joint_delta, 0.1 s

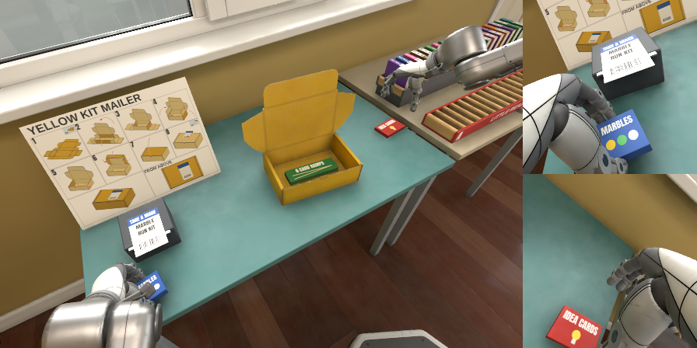R joints 20 100 -56 110 40 -30 74, 527 -607 117, 0 0 -100, 96 -29 0, 89, tips 10 -2 134, 25 104 135, 7 104 135, -12 104 132. L joints 30 48 -38 99 44 -55 39, 684 277 37, -3 -21 -98, -99 15 0, 50, tips 13 -16 134, 25 -82 135, 7 -83 135, -11 -84 131. Torso joints 646. Base. Camera 317 232 649, 48 -46 -75, -74 -67 -7

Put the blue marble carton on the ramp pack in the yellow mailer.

R500500500500500500500501t500500500i500500500r500499500 L516533519554531454516485t501483498i499510499m500506499r500503500 B500500500
